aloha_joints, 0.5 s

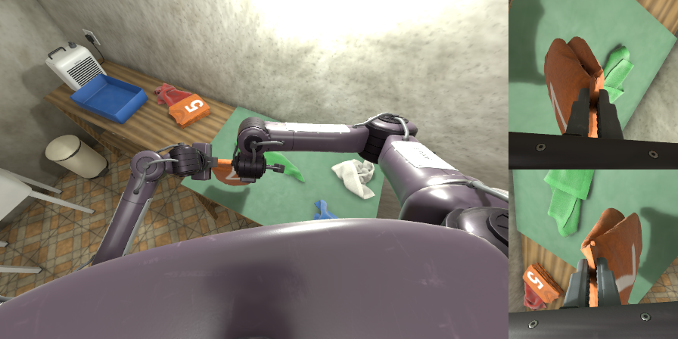R joints 59 25 -84 107 -84 -59 88, 452 -48 281, 51 -3 -86, -84 20 -50, 7. L joints 8 20 -23 111 -59 -67 -13, 480 75 282, 47 -20 -86, 84 -19 50, 7. Torso joints 936. Base. Head -10 62. Camera 118 -14 868, 46 -8 -88, -17 -99 0
[0.141, 0.357, -0.406, 1.940, -1.037, -1.175, -0.232, 0.07, 1.033, 0.434, -1.474, 1.865, -1.471, -1.035, 1.538, 0.07, 0.936, 0.000, 0.000, 0.000, -0.173, 1.081]

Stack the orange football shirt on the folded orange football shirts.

[0.142, 0.359, -0.406, 1.939, -1.038, -1.173, -0.234, 0.05, 1.033, 0.433, -1.474, 1.863, -1.472, -1.036, 1.541, 0.07, 0.936, 0.012, 0.053, -0.058, -0.171, 1.081]
